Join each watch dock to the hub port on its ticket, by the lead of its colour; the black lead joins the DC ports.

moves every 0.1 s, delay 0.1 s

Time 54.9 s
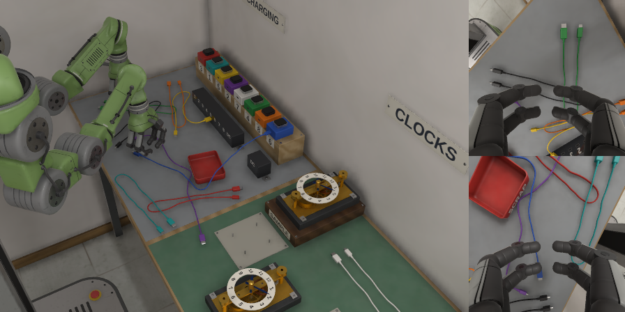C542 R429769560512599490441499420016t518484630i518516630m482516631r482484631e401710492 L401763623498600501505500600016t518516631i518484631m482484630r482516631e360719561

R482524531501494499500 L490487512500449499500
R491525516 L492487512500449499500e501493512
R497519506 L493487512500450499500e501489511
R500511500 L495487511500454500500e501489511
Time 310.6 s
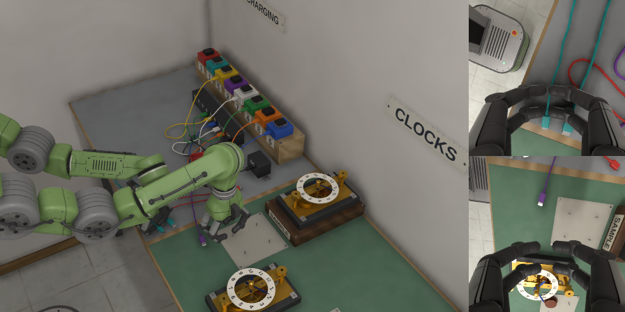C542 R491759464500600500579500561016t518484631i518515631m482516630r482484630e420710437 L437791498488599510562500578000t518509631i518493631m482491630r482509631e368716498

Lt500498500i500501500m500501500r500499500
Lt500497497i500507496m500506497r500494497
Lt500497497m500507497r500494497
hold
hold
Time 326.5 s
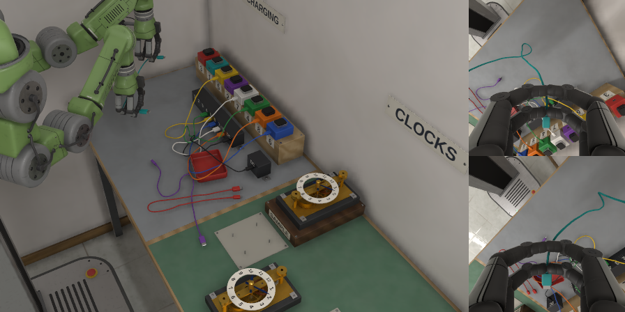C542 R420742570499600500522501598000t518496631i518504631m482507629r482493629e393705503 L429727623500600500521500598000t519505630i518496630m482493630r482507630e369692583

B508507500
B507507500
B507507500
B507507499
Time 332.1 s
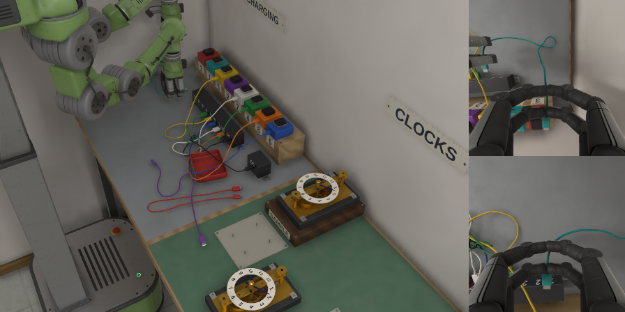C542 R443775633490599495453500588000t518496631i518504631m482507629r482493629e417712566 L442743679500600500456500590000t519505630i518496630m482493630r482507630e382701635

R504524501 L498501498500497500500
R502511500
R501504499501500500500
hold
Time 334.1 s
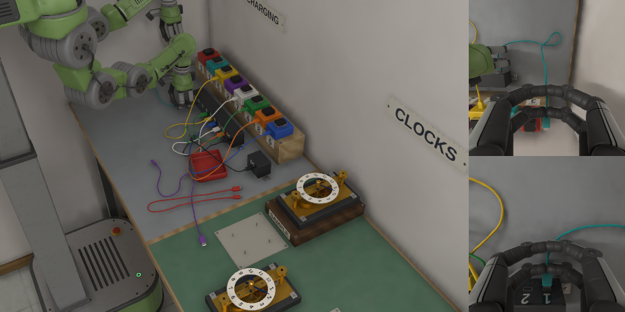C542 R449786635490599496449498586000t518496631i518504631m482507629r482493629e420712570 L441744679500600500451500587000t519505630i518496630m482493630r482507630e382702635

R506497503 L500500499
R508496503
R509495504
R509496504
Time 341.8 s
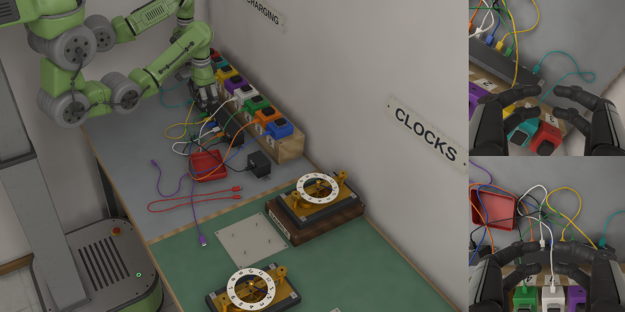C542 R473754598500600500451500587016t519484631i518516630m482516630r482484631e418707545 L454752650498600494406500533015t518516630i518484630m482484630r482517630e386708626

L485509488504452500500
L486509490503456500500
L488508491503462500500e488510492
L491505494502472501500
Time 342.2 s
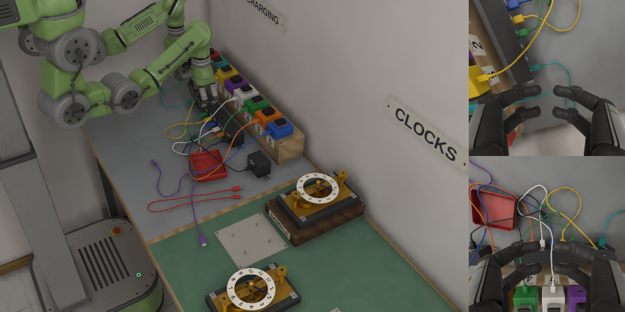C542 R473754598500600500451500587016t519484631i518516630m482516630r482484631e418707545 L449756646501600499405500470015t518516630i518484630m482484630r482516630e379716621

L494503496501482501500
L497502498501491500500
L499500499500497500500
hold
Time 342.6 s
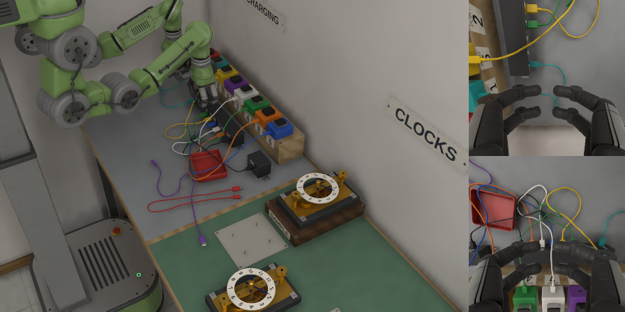C542 R473754598500600500451500587016t519484631i518516630m482516630r482484631e418707545 L447757645500600500411500453015t518516630i518484630m482484630r482516630e377717621

hold
hold
B497495500
B490487500
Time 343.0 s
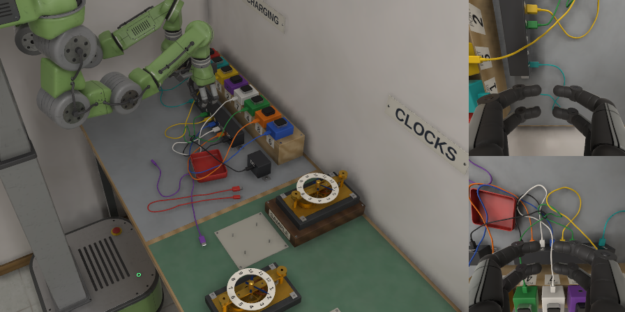C542 R473754598500600500451500587016t519484631i518516630m482516630r482484631e418707545 L447757645500600500411500454015t518516630i518484630m482484630r482516630e378717620

B483477500
B477469500
B471461500
B466455500
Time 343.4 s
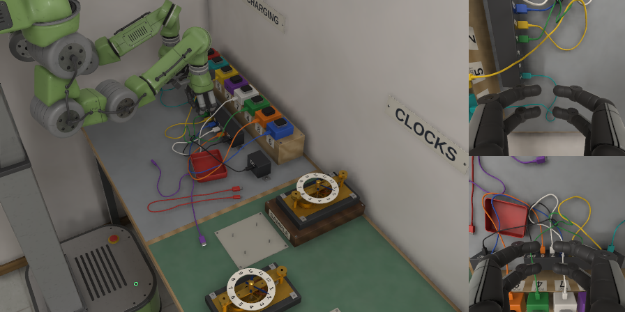C542 R470754582500600500451500587016t519484631i518516630m482516630r482484631e416707529 L445757629500600500411500454015t518516630i518484630m482484630r482516630e375717604

B463451500
B462448500
B461447500
B462448500
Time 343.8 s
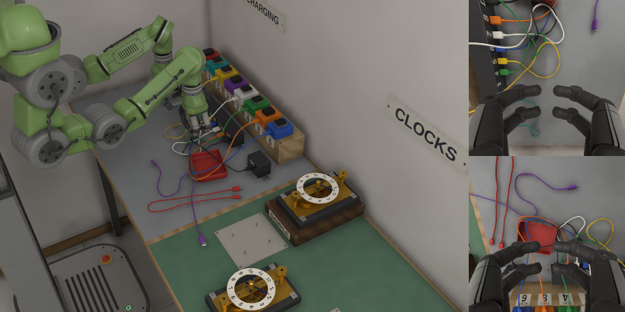C542 R467754555500600500451500587016t519484631i518516630m482516630r482484631e413707502 L441757601500600500411500454015t518516630i518484630m482484630r482516630e372717577

B463451500
B466455500
B470461500
B476467500
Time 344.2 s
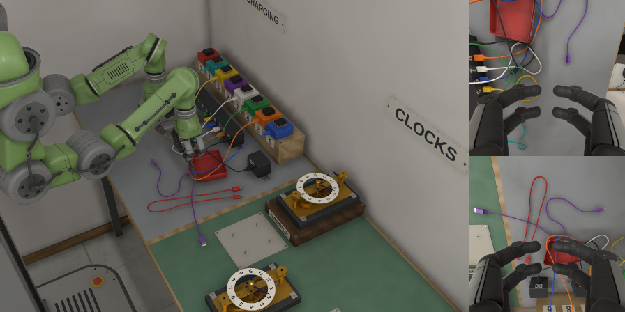C542 R464754529500600500451500587016t519484631i518516630m482516630r482484631e409707477 L438756576500600500411500454015t518516630i518484630m482484630r482516630e369717553

B482476500
B489485500
B495494500
hold
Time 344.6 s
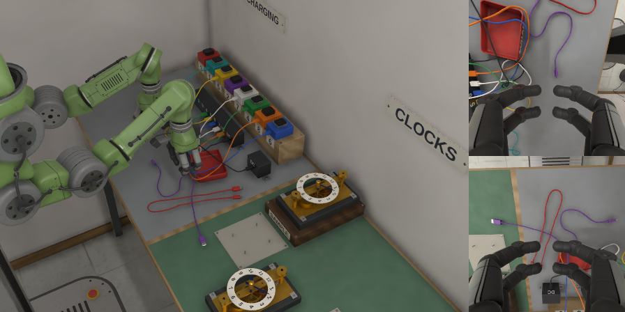C542 R462754520500600500451500587016t519484631i518516630m482516630r482484631e408707468 L437756567500600500411500454015t518516630i518484630m482484630r482516630e367717544

hold
hold
hold
hold
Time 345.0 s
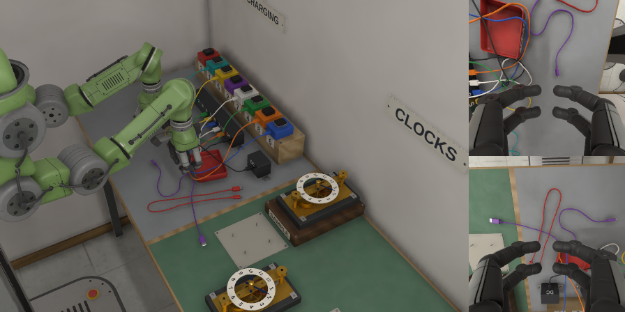C542 R462754522500600500451500587016t519484631i518516630m482516630r482484631e408707468 L437757569500600500411500454015t518516630i518484630m482484630r482516630e367717544

hold
hold
hold
hold
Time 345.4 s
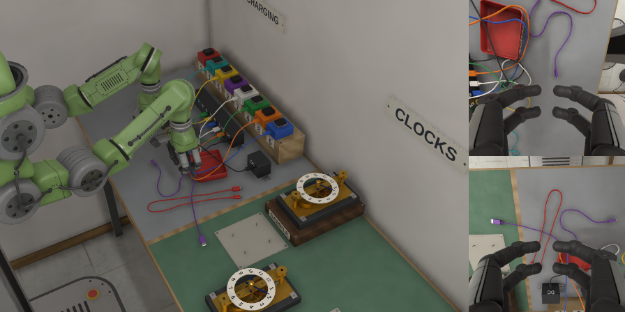C542 R462754521500600500451500587016t519484631i518516630m482516630r482484631e408707468 L437757568500600500411500454015t518516630i518484630m482484630r482516630e367717544

R507503500499503501500
R516508500499506502500
R528514501498510504500
R538520502498513505500
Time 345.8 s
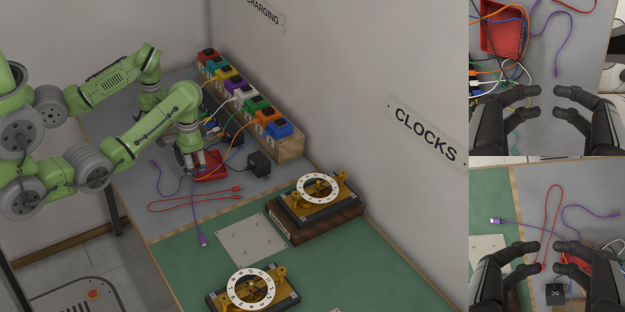C542 R469758521496600498459500591016t519484631i518516630m482516630r482484631e414707472 L437757568500600500411500454015t518516630i518484630m482484630r482516630e367717544

R545525503498516506500
R547529504498517506500
R538532503499514505500
R525534501500510503500
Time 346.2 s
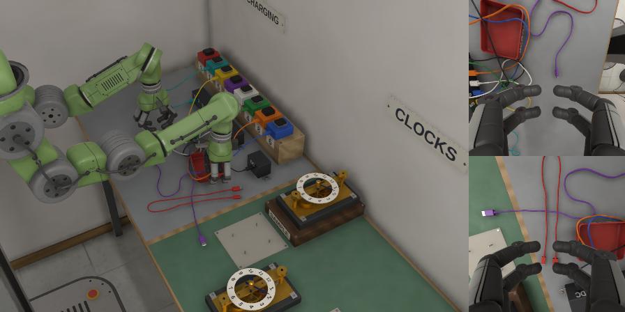C542 R488770523485599496480501598016t519484631i518516630m482516630r482484631e433704480 L437757568500600500411500454015t518516630i518484630m482484630r482516630e367717544

R511529499
R503520499501502499500
R499510500
R499504500
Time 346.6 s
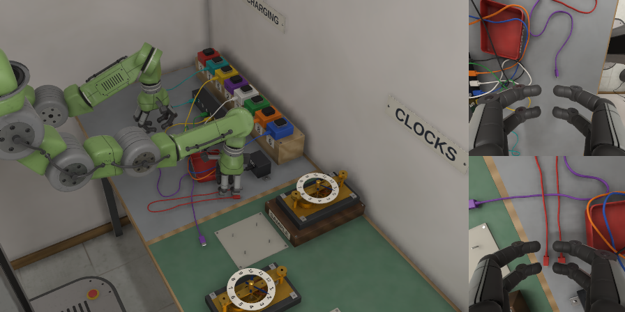C542 R491780523484599497485501599016t519484631i518516630m482516630r482484631e437705482 L437757568500600500411500454015t518516630i518484630m482484630r482516630e367717544

hold
hold
hold
hold
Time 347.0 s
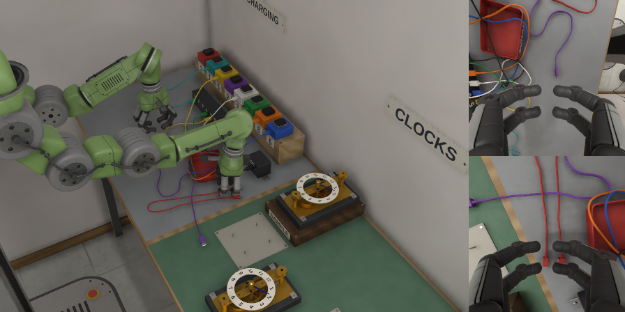C542 R491780523485599497485500599016t519484631i518516630m482516630r482484631e437705482 L437757568500600500411500454015t518516630i518484630m482484630r482516630e367717544

hold
hold
R498498499
hold
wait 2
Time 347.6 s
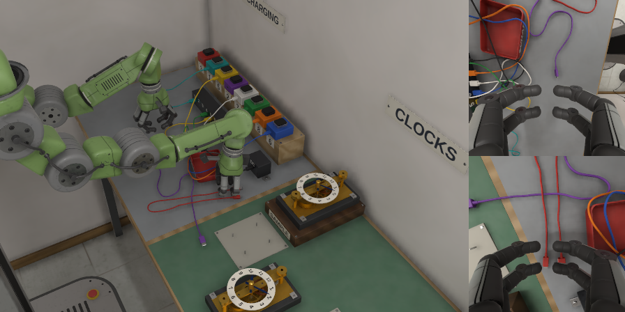C542 R491780523485599497485500599016t519484631i518516630m482516630r482484631e437705482 L437757568500600500411500454015t518516630i518484630m482484630r482516630e367717544

R499503499500501500500
R499508498500502500500
R498513498500504500500
R498517499500505500500
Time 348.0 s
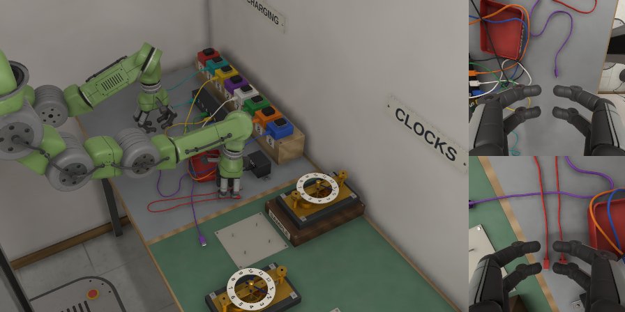C542 R491784522484599498488500599016t519484631i518516630m482516630r482484631e437706482 L437757568500600500411500454015t518516630i518484630m482484630r482516630e367717544

R499517499501504500500
R499515499
R499511499
R499506499
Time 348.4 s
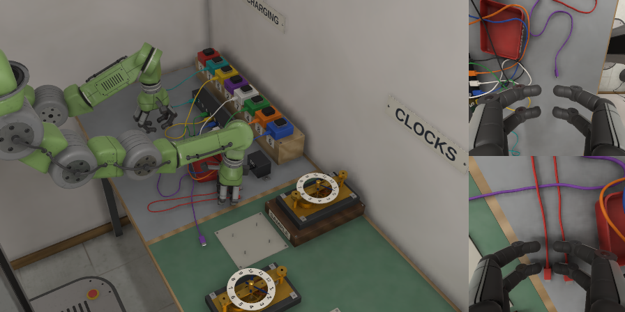C542 R490790523484599499492500600016t519484631i518516630m482516630r482484631e438707482 L437757568500600500411500454015t518516630i518484630m482484630r482516630e367717544

R499502499
Rm500501501
R499502499
R499502499499501500500
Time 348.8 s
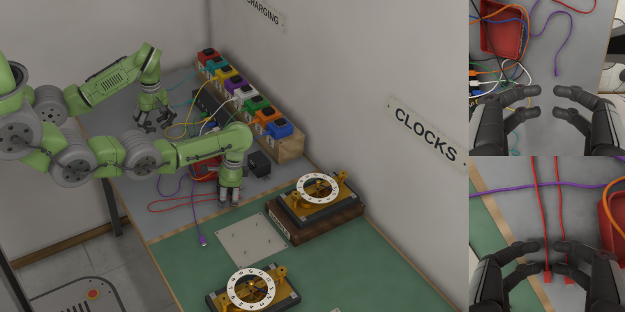C542 R491791523484599500492499600016t519484631i518516630m482515630r482484631e438708482 L437757568500600500411500454015t518516630i518484630m482484630r482516630e367717544

Rm500501502
Rm500502502
hold
Rt500503500i500497500m500499502r500503500
Rt500505500i500495500m500496501r500505500
R499503498
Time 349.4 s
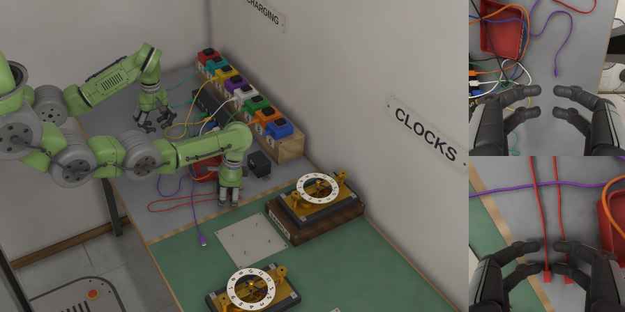C542 R491791523485599500492499600014t519486631i518515630m482514630r482485631e438708482 L437757568500600500411500454015t518516630i518484630m482484630r482516630e367717544

R499504497t500504500i500495500m500496500r500505500
R498504497499500501500t500503500i500495500m500496500r500505500
Rt500503500i500495500r500505500
Rt500504500i500495500m500496501r500505500
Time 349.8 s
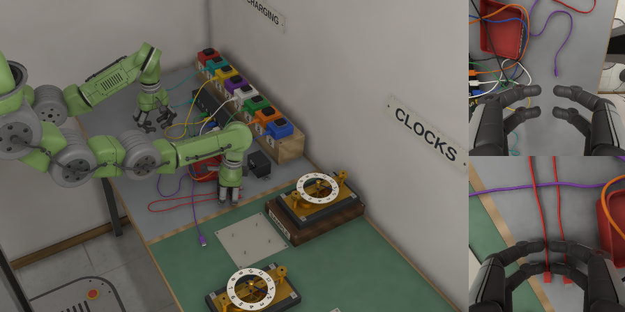C542 R491791523485599500492499600003t519491631i518509630m482511630r482491631e438708482 L437757568500600500411500454015t518516630i518484630m482484630r482516630e367717544

Rt500504500i500496500m500496501r500504500
Rt500504500i500497500
Rt500500499i500498498m500499499r500502498
Rt500502498i500495497m500496498r500505497
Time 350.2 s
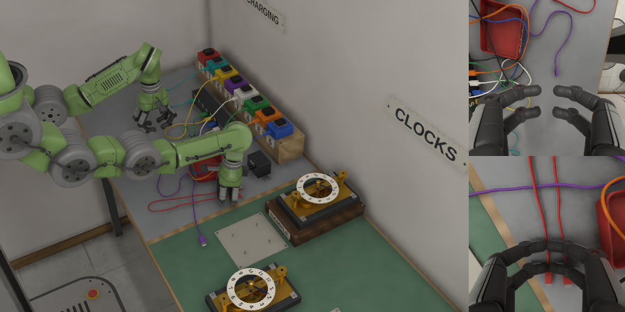C542 R491791523485599500492499600000t519494631i518507631m482510631r482494631e438708482 L437757568500600500411500454015t518516630i518484630m482484630r482516630e367717544

Rt500504497i500493496m500494497r500507496
R499504497
Ri500493496m500493497r500507496
Rt500504497i500492496m500492497r500508496
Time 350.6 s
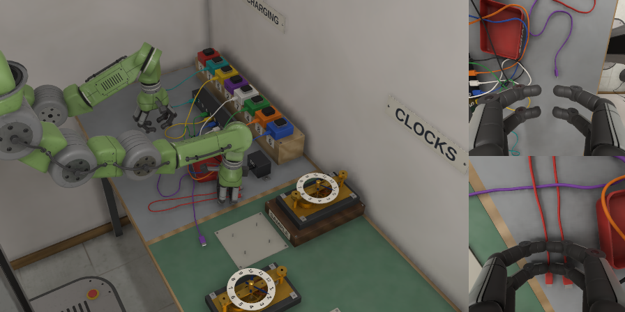C542 R491791523485599500492499600000t519494631i518505630m482510630r482495630e438708482 L437757568500600500411500454015t518516630i518484630m482484630r482516630e367717544

Rt500505497m500491496
R499503496i500491495m500490496r500509495
R499495496t500506496i500490494m500489495r500510494
R498485496499501500500r500511494
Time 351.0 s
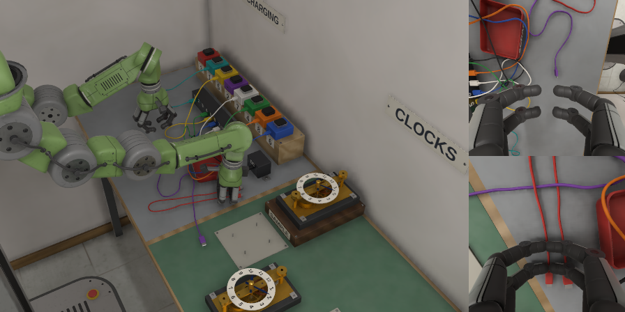C542 R491791523485599500492499600000t519494630i518505630m482510630r482495631e438708481 L437757568500600500411500454015t518516630i518484630m482484630r482516630e367717544

R496471493499502495500t500507495i500489493m500488493r500511492
R492462486499505491500t499508495i500488493m500487493r500512492
R484463475499511490500i500488492m500486492r500513491
R479468465499517492500t500509494i500487491m500486491r500514490
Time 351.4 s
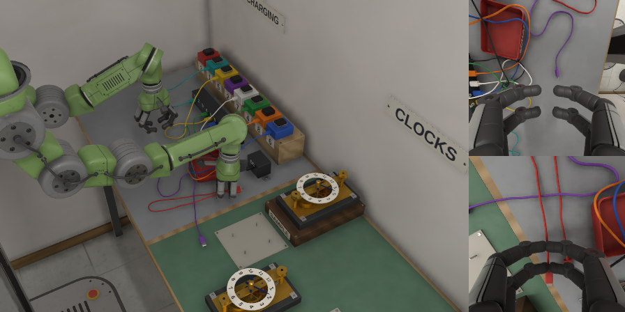C542 R489779519494600500498500600000t518494630i518505630m482510631r482495631e426714474 L437757568500600500411500454015t518516630i518484630m482484630r482516630e367717544

R478473459499521496500t500509494i500486491m500485491r500515490
R479477457499523499500m500484490r500515489
R478484456499524501500t500510494i500485490r500516489e473500475 Le501501501
R476491455499525501500t500510493i500484489m500483489r500517488
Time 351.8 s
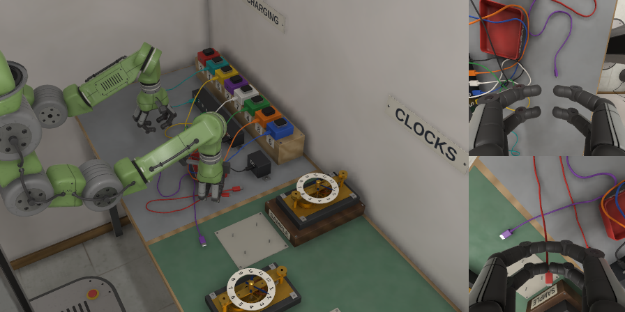C542 R480768501500600500528500596000t518494630i518505630m482510631r482495631e412717462 L437757568500600500411500454015t518516630i518484630m482484630r482516630e367717544

R475501455499525501500t500511492m500482488r500518487
R474510455499525501500i500483488m500481487
R474515456499525501500t500511492i500482487r500519486
R474518456499524501500t500512491m500480486r500520485
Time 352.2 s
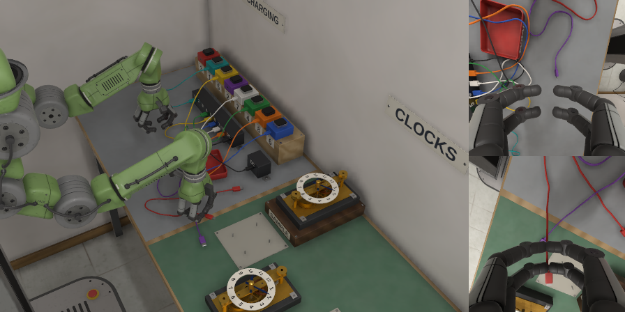C542 R469769482499600500561500579000t518495630i518505630m482510631r482495631e398721452 L437757568500600500411500454015t518516630i518484630m482484630r482516630e367717544

R478520456500523501500i500481486m500479486
R482523457502521502500t500513491i500480486m500479485r500521484
R490527465503516503500t500513490i500479485m500478484r500522483
R496530474504511504500t500514490i500479484m500477484r500522482
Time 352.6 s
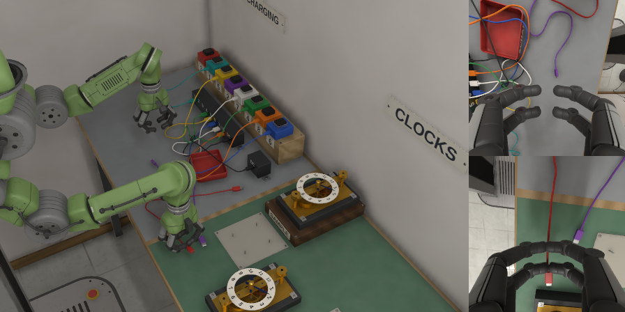C542 R461778464497600503583500555000t518495630i518504630m482510631r482495631e387725448 L437757568500600500411500454015t518516630i518484630m482484630r482516630e367717544

R500526485503506502500t500514489i500478483m500477483r500523481
R500520494t500515489m500476482
R499513499500500500500i500477482r500524480
R499508500t500515488i500477481m500475481r500525479
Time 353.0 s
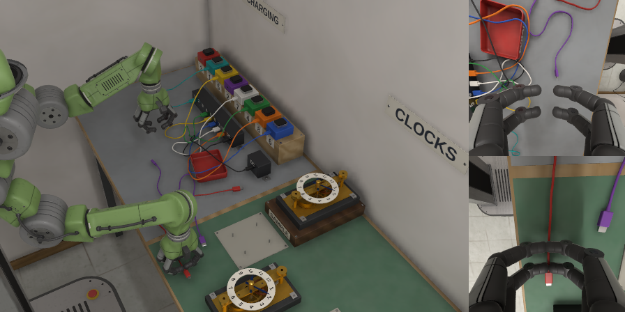C542 R461789459495600507587501549000t518495630i518504630m482509631r482495631e387728448 L437757568500600500411500454015t518516630i518484630m482484630r482516630e367717544

R499505499t500516488i500476481m500474481
R498503500t500516487i500475480m500474479r500526478
Rt500517487i500475479m500473479r500526477
R499500500i500474478m500473478r500527476
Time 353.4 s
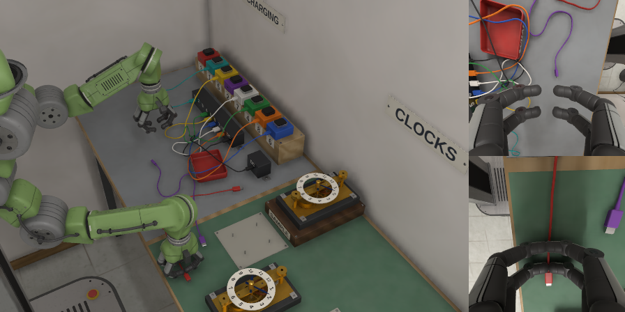C542 R461791459495600507587501549000t518495630i518504630m482509631r482495631e387728448 L437757568500600500411500454015t518516630i518484630m482484630r482516630e367717544

Rt501517486m500472477
Rt501518486i500473477r500528475
Rt501518485i500473476m500471476r500529474
Ri500472476m500471475
Rt499519485i500472475m500470475r500530473
R500501500t499519484i500471474m500470474r500530472
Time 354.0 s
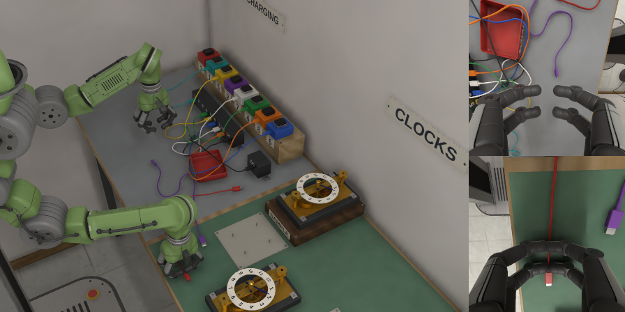C542 R461791459495600507587501549000t519495630i518504630m482510631r482495631e387728448 L437757568500600500411500454015t518516630i518484630m482484630r482516630e367717544

Rt499520483i500471473m500469473r500530471
R499500500i500470472m500469472r500531470
Rm500468472
R499500500t500521482i500469471m500468471r500532469
Rt500518485i500472475m500470475r500529473 L499503497499499499500
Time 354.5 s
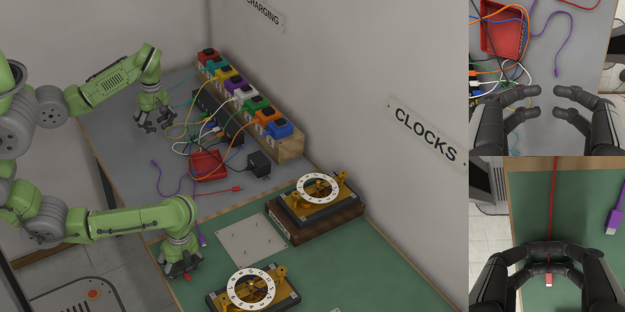C542 R461791459495600507587501549000t518495630i518504630m482509630r482495631e387728448 L437757568500600500411500454015t518516630i518484630m482484630r482516630e367717544

Rt500508493i500486488m500482487r500515487 L499510494498498499500
R499500501t501494499i500504498m500500497r500496497 L498520489497496498500
Rt501489501i500512501m500507500r500489500 L498530484495493497500
R499499500m500509501r500488501 L499535482494492496500
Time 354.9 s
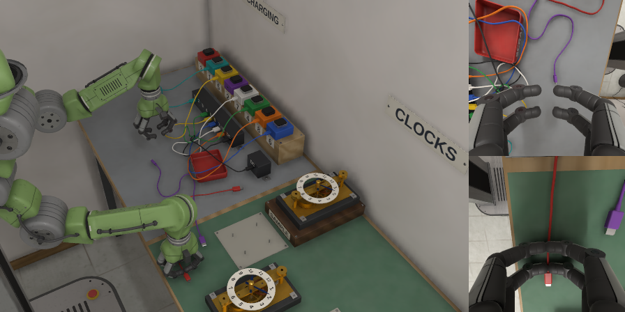C542 R461792459495600507587501549001t518490629i518507628m482509629r482492629e387728448 L437765563502600495414500448015t518516630i518484630m482484630r482516630e365723543

R499498500r500490502 L499535482494492495500
R499493500m500503501r500496501 L498530484495493496500
R499485501 L498522488496495497500
R504478507500501500500m500499500r500501500 L499512493
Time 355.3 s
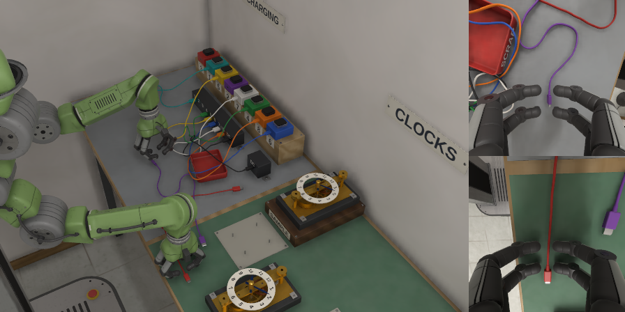C542 R460788459495600507587501549016t519484631i518516631m482517631r482483631e387728447 L437778557508599488420500440015t518516630i518484630m482484630r482516630e359729540

R511474518501503500500 L499505498499499498500
R515479532502506501500 L499501500
R514489547503508501500 L499500500
R513496552503509501500
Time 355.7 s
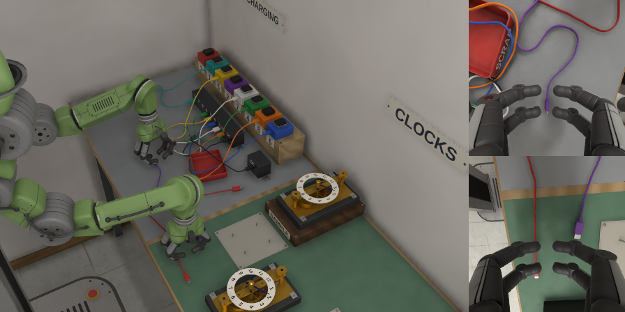C542 R466780473495599510591501542016t519484631i518516631m482516631r482484631e395726449 L437780556510599488421500439015t518516630i518484630m482484630r482516630e358730540

R513499548504508501500
R512499537504506501500
R508499526503505500500
R504499515
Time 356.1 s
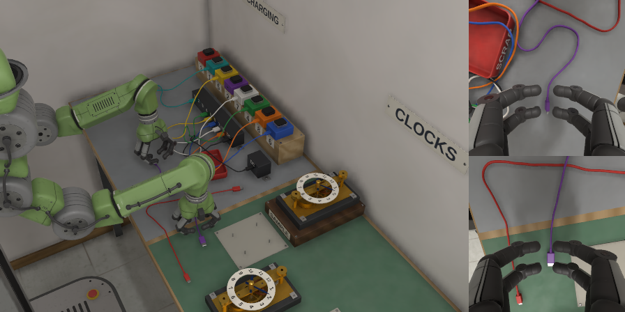C542 R471780489494599514594501533016t519484631i518516631m482516631r482484631e403727454 L437780556510599488421500439015t518516630i518484630m482484630r482516630e358730540

R501500506
R500499501
hold
hold
hold
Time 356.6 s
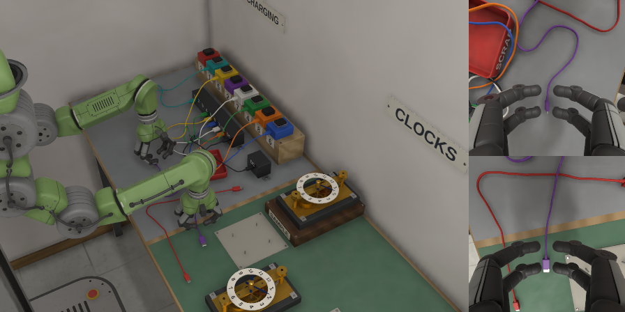C542 R472780491495599515595500532016t519484631i518516631m482516631r482484631e404727454 L437780556510599488421500439015t518516630i518484630m482484630r482516630e358730540

R499504499
R499508499
R499513498
R498517498
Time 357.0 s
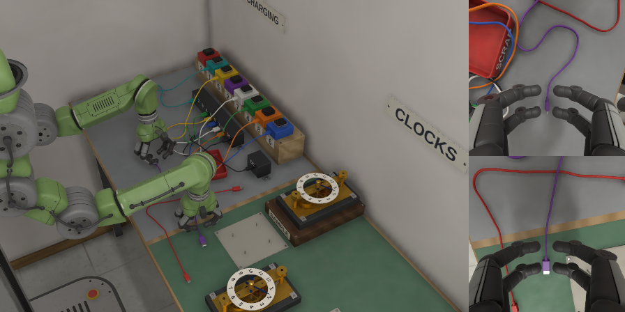C542 R472784491495599515595500532016t519484631i518516631m482516631r482484631e403728454 L437780556510599488421500439015t518516630i518484630m482484630r482516630e358730540

R498518498
R499516499
R499511499
R499506500
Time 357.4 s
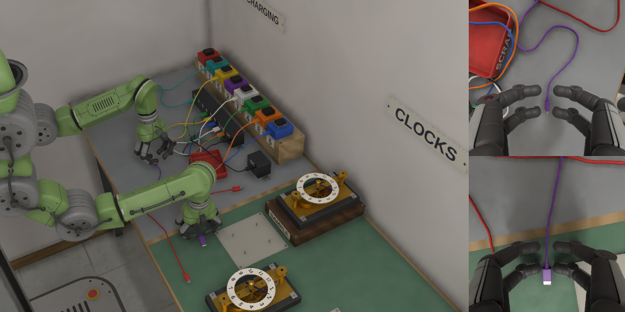C542 R472790490495599515595500532016t519484631i518516631m482516631r482484631e403729454 L437780556510599488421500439015t518516630i518484630m482484630r482516630e358730540

R499503500
hold
hold
hold
L499504500
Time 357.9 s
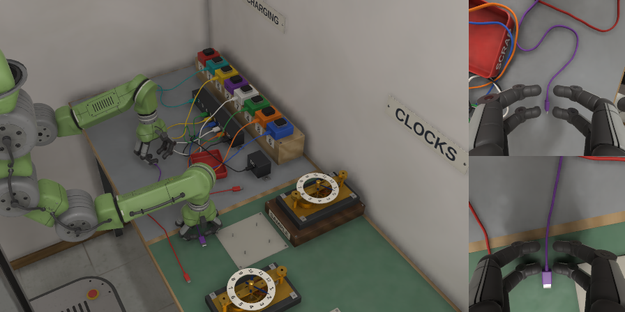C542 R472791490495599515595500532016t519484631i518516631m482516630r482484630e403729454 L437780556510599488421500439015t518516630i518484630m482484630r482516630e358730540

L499508499
Rm500501501 L499513499
L500517499
L499518499500500501500
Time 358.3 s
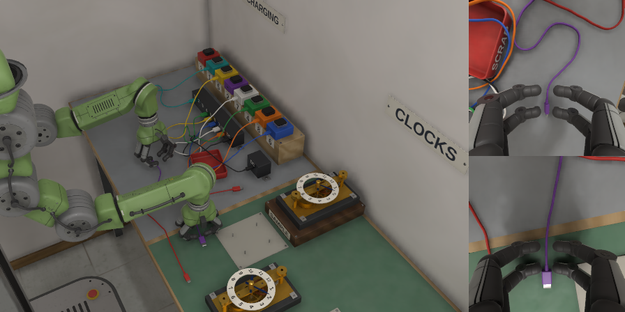C542 R472791490495599515595500532016t519484631i518516631m482516630r482484630e403729454 L436784556510599487421500439015t518516630i518484630m482484630r482516630e358731540

L499515499
L499511499
L499506500
Rm500502501 L500502500
